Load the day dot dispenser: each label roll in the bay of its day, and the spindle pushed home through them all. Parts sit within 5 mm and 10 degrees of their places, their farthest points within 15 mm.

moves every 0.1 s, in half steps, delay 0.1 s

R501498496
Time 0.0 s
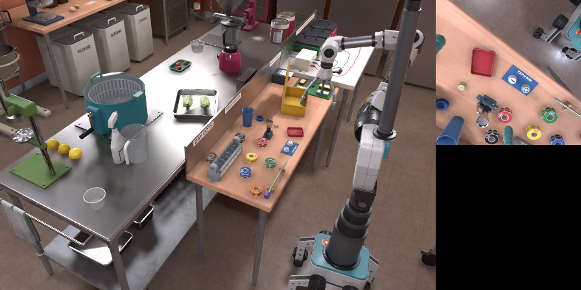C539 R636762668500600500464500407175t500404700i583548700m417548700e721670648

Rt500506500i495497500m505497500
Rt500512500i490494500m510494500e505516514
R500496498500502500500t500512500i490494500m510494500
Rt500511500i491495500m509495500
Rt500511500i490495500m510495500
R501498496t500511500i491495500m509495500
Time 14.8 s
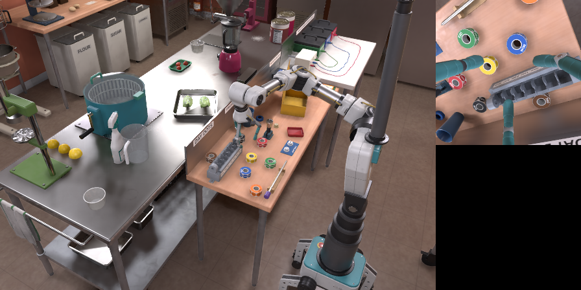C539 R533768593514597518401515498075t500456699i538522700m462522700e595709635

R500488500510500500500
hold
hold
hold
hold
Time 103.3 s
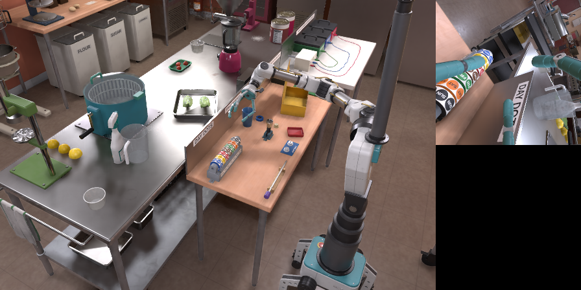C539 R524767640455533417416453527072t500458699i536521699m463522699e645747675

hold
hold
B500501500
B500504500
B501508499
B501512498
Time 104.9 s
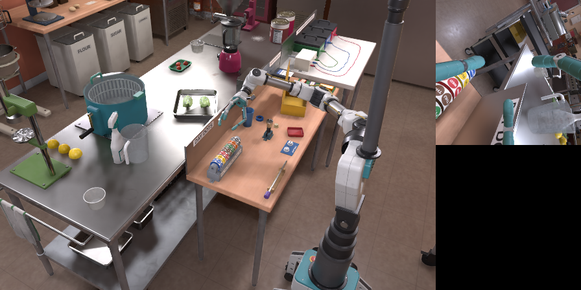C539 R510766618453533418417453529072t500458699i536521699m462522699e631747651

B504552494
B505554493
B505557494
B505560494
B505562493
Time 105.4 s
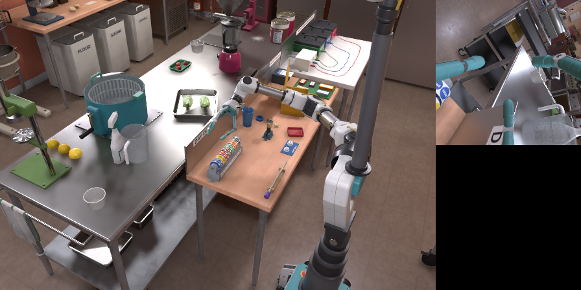C539 R495766598451533419417453531072t500458699i536521699m462522699e617747628

B506564492
B506566492
B506568493
B506569493
B507571492
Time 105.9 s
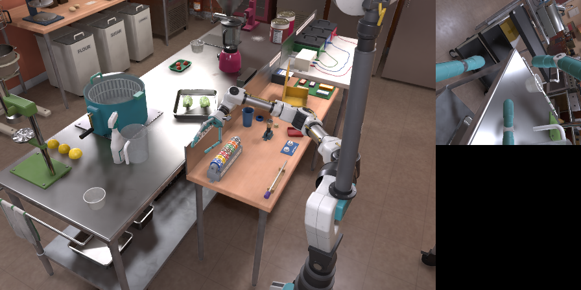C539 R476766573449533420418453533072t500458699i536521699m462522699e600747599

B507572491
B506573491
B506574492
B507575492
B507575492
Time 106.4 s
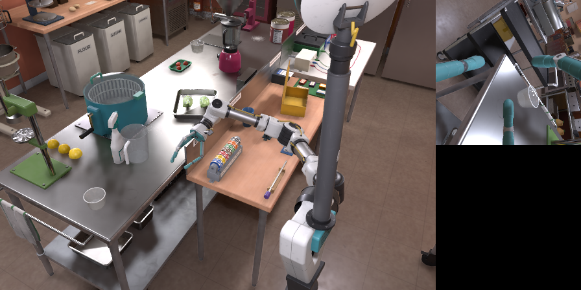C539 R455766546447533422419453535072t500458699i536521699m462522699e579747568

B506575492
B506575492
B507574491
B507574491
B507573492
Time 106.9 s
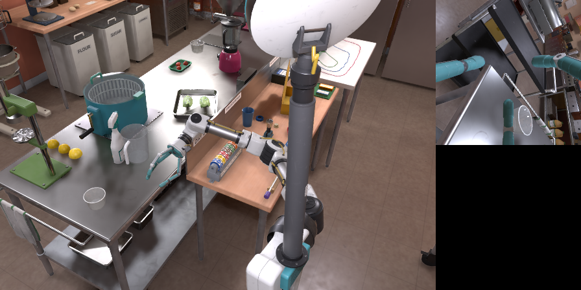C539 R432766518444533424420453538072t500458699i536521699m462522699e556747537

B506572492
B506571492
B506570492
B506568492
B506566493
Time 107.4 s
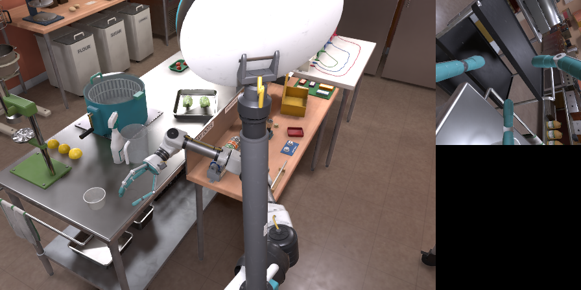C539 R409766493442533426422453540072t500458699i536521699m462522699e534747508

B506564493
B506561493
B505559493
B505557494
B505554494
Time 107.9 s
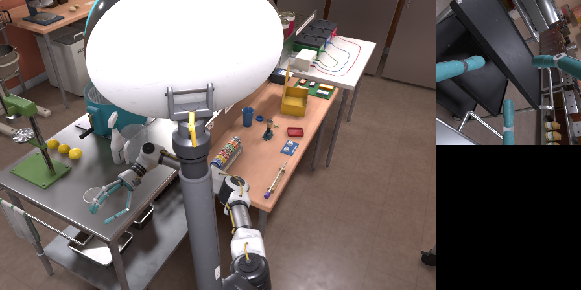C539 R387766471440533427423453543072t500458699i536521699m462522699e513747482

B504551494
B504548494
B504545495
B504542496
B503539496
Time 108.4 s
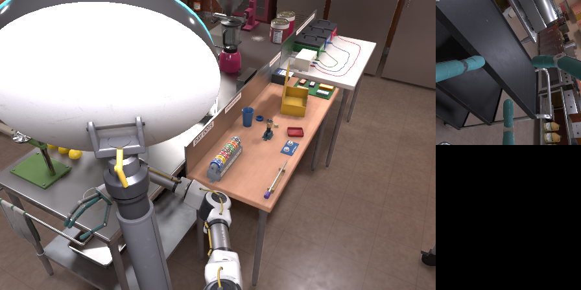C539 R371766454438533429424453544072t500458699i536521699m462522699e497747463

B503535496
B502531496
B502527497
B502523498
B502520498
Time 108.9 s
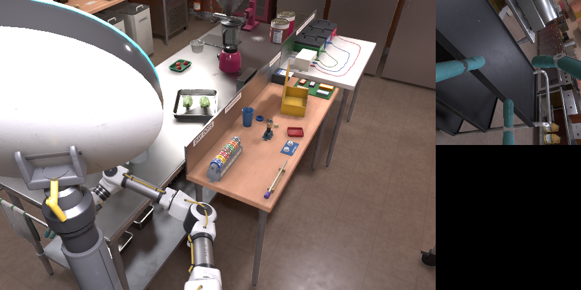C539 R359766443437533430424453545072t500458699i536521699m462522699e485747450

B501516498
B501512498
B501507499
B501503500
hold
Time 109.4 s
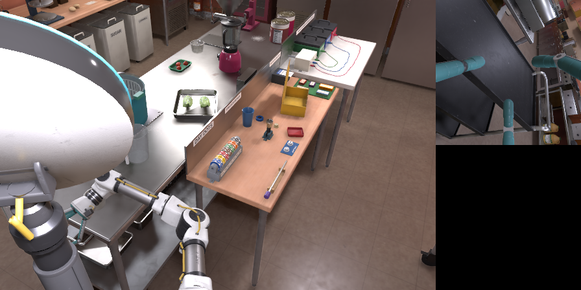C539 R354766438437533430425453546072t500458699i536521699m462522699e480747444

hold
hold
hold
hold
R523502507502498499500t500504500i497498500m503498500
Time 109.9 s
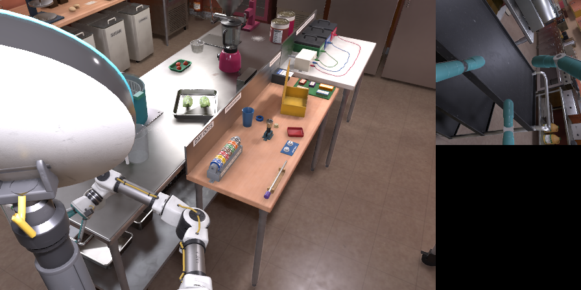C539 R354766439437533430425453546072t500458699i536521699m462522699e480747444

R551508520505496497500t500509500i492496500m508495500
R585514539510494494500t500512500i490494500m510494500
R606516546512492493500t500512500i490494500m510494500
R619518553514488491500t500502500i497498500m503498500e547484501
R623520554515488489500t500507498i491495498m509495498e545482500
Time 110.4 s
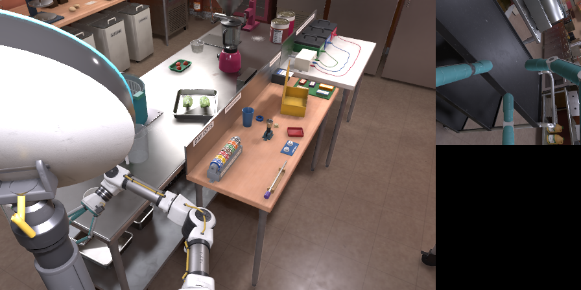C539 R363768443439537430423453543052t500469699i528516699m471516699e486747444

R624520556517486488500t500502500i498499500m503498500e537480500
R624520556517486488500t500504499i496498499m505498499e533482500
R625520554518484486500t500499501i502501501m499501501
R623520554520484486500
R623522554520482484500
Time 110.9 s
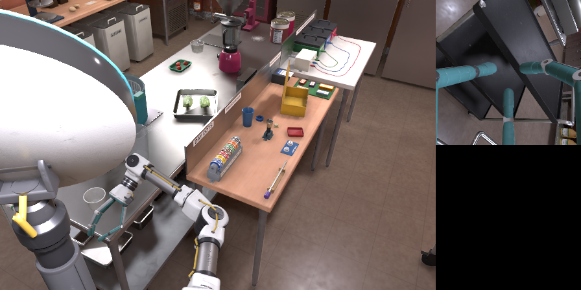C539 R389774455448549430416455531036t500475698i521512698m479512699e496743444

R622522556522482485500
R621520553522482485500
R621520553525480483500e511482498
R621520551525480481500e508482500
R621520551525480481500e508480500
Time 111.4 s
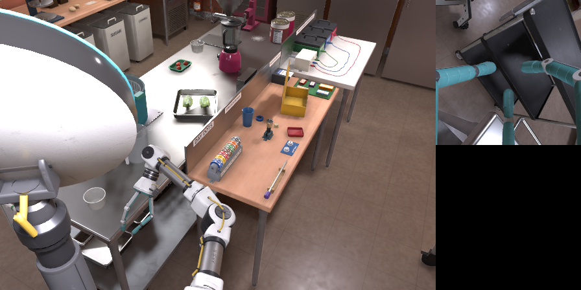C539 R419780469464565433408462512039t500474699i522513699m478513699e501740444

R620520551527478482500e510468500
R621522551527478482500e515458497
R621520551529478480500e519458496
R621522551530476478500e520468494
R620522551532476479500e524482495
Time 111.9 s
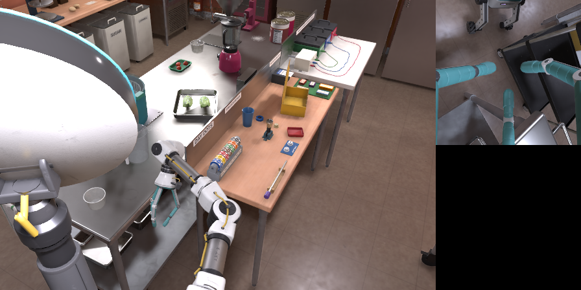C539 R445786481483580443404473491039t500474699i522513699m478513699e506733443

R620524549532476479500
R620522549532474477500
R620524547534474477500
R618524548535472475500
R616526548535472475500
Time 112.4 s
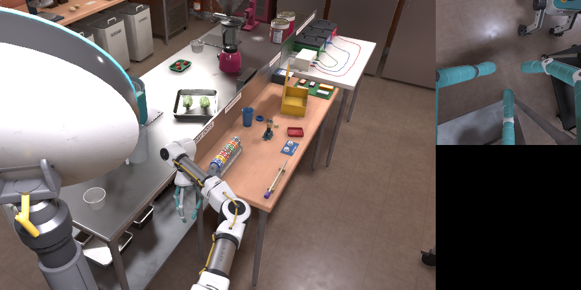C539 R472793493505592461405493470039t500474699i522513699m478513699e515731440

R615524546535472475500
R613524545535472475500
R611526543537472476500
R607526542537472476500
R604524539536472478500
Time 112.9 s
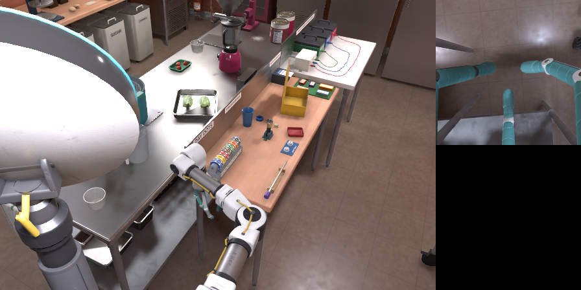C539 R495798504525596485412516455039t500474699i522513699m478513699e528734435

R602524538534474477500
R600524538534474477500
R598526536535472475500
R595526535537472476500
R593526534537472476500
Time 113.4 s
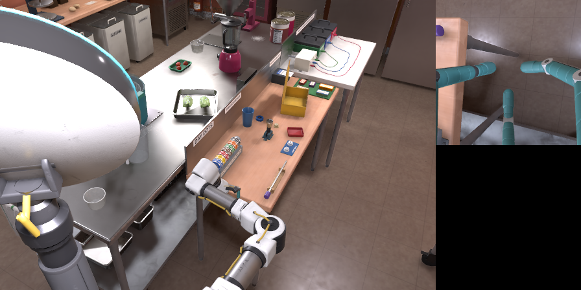C539 R518804515541590515427542446039t500474699i522513699m478513699e542736426

R587524533536472478500e552504453
R585524532534472477500
R581524530534472477500
R579524529536472478500e540500462
R576524528537472476500e533502467
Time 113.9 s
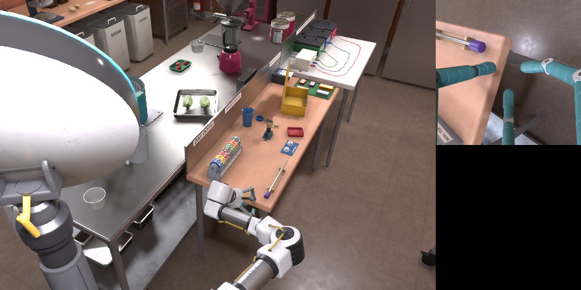C539 R540809526549573548449569448039t500474699i523513699m478513699e554736416

R570524527536472478500
R564524525534472477500
R557522522534472477500
R543518516530474478500
R530514513527478482500
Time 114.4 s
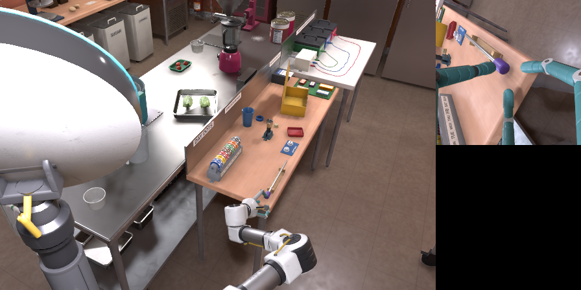C539 R554813534548549573472587460039t500474699i523513699m478513699e559736410

R515508508517484490500
hold
hold
hold
hold
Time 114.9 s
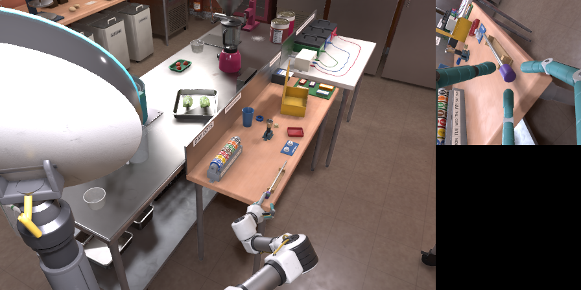C539 R558815537543536583483593468039t500474699i523513699m478513699e560736409

hold
hold
R501494496
hold
R500494498
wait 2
R498504508
R496512518
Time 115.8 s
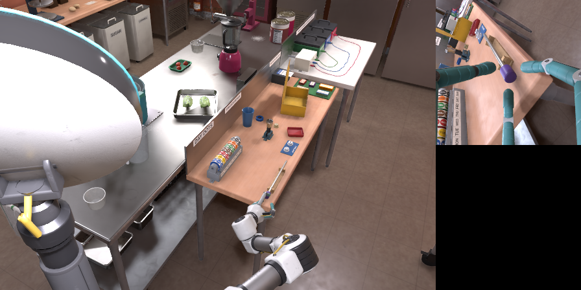C539 R558815537543536583483593468039t500474699i523513699m478513699e560736409

R495520532500498498500
R495526540
R500526545
R504524544
R509520541
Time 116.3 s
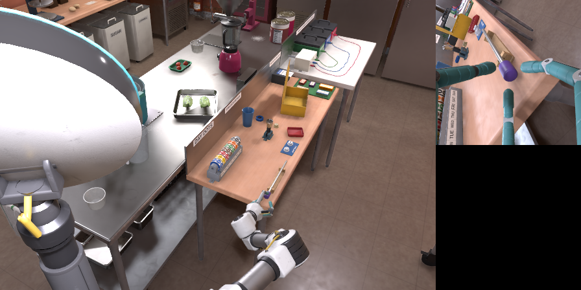C539 R558820545543535583484594468039t500474699i523513699m478513699e554738415

R512514536
R511510525
R508506516t500502500i498499500m502499500
Rt500505500i496498500m504498500
R504498501502500500500m504498500
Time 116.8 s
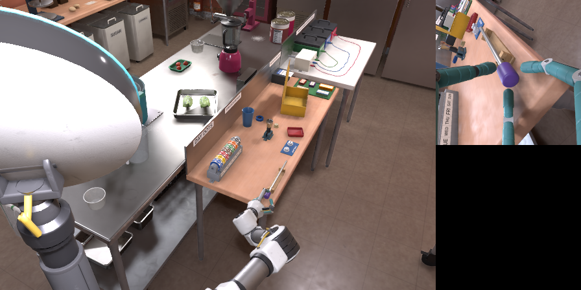C539 R560823552543535583484594468037t500476699i522512699m479512699e548741421

R500496498t500504500i496498500m504497500
R500496498500500500500t500504500i496498500m504497500
Rt500504500m504497500
Rt500504500i496498500m504498500
Rt500504500i500501500m500501500
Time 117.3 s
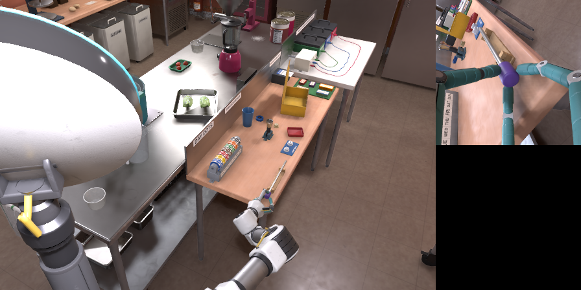C539 R560824552543535583484594469025t500482699i517509699m483509700e548741421

Rt500504499i495497499m507497498
Rt500513495i482490493m519489492
Rt500522491i470483486m530482486
Rt500524490i467482484m533481484
Rt500522491
Rm533481484
hold
R499490496502500500500
R499482496
R501470496504500499500
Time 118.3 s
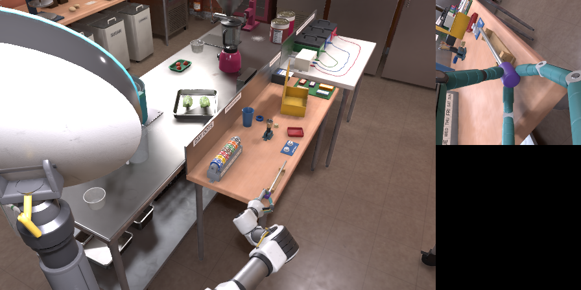C539 R560823552543535583484594469019t500487698i515509699m485508699e548741421

R499460496509500496500
R499454496514500493500
R497450495516500492500
R499452496516500492500
R499458494514500493500i468483485m534483484
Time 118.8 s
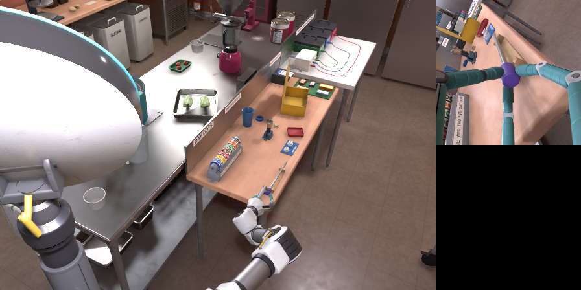C539 R560816552544529585487596475019t500487698i515509699m485508699e550740420

R499468496
R499480496507500497500
hold
hold
hold
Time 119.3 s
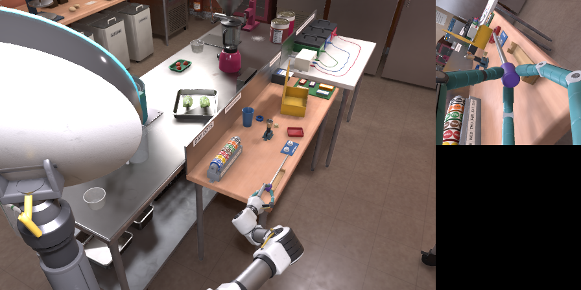C539 R560810552544522587490598480019t500487698i515509699m485508699e551739419

R487490493t500520493i467484485
R473484485
R444482475
R422486463
R401490456502502499500t500520492m535483483
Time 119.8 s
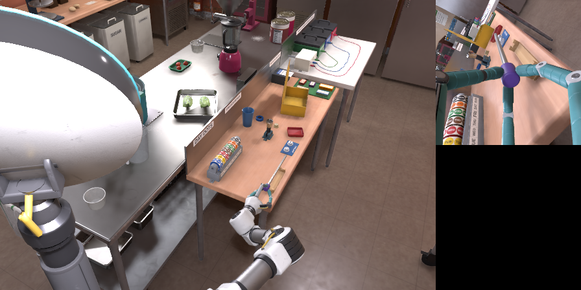C539 R557809551544522587490598481019t500487698i515509699m485508699e552739418

R392492452
R388494451
R386494451m535484484
R386494451
R387496449
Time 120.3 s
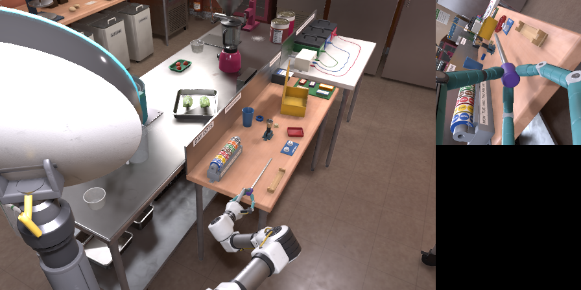C539 R534808541545521587490598481019t500487698i515509699m485508699e549740421

R386496451
R386496451500502500500
R386496451i466485485
R386496452
R386498451e437518539
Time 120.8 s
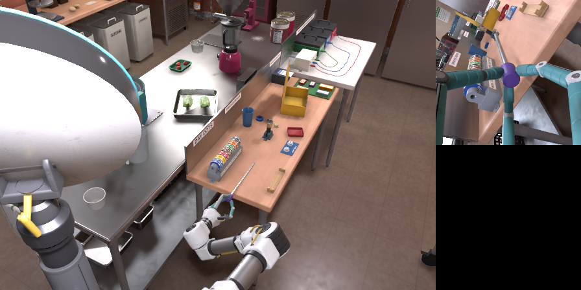C539 R510808532545522586489598481019t500487698i515509699m485509699e541743426

R386498452
R386498452
R386498452
R386500452
R385500454t500519493m535485484
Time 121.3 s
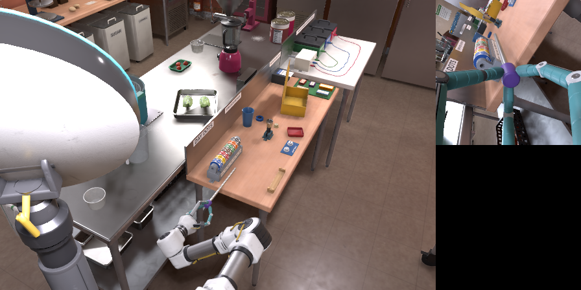C539 R486809522546522586489598481019t500487698i515509699m485509699e528747434

R389500457502502499500e411522530
R392500462
R401500475
R417502487
R450502505
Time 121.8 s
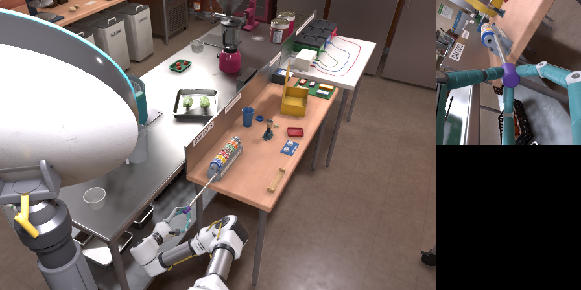C539 R463809515546521586490598482019t500487698i515509699m485509699e509752440

R482500516
R500498516
R504496509500498500500
R501496502
hold
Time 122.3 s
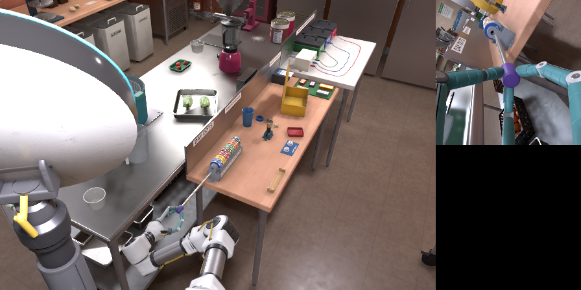C539 R457810517547521586490598482019t500487698i515509699m485509699e504753441

Ri466486484m536486483
hold
R500496500502500499500
R501496502504500499500
R504496509505500497500
